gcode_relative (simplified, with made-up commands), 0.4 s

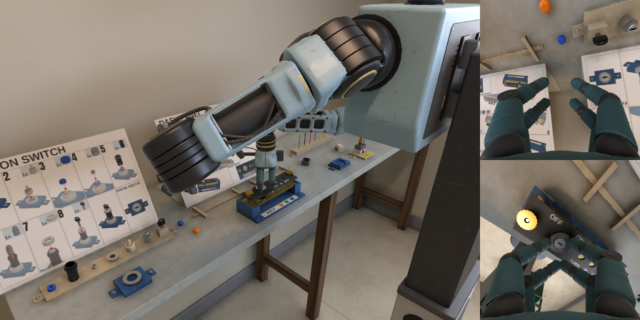R 416 -11 902, -4 -4 -100, 63 -77 0, 24, tips 19 -20 129, 19 21 130, -19 6 126, -19 -5 125. L 541 240 951, 52 -15 -84, 26 96 0, 31, tips 18 24 131, 19 -24 131, -19 -24 131, -19 24 131. Base. Camera -204 710 1454, 65 -63 -44, -69 -72 1

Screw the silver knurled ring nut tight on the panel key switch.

T1 G91 G1 X-2.4 Y2.4 Z-0.2 A-0.1 B0.3 C-11.2 S9.3
T2 G91 G1 X0.0 Y0.0 Z0.0 A0.0 B0.0 C0.0 S31.4
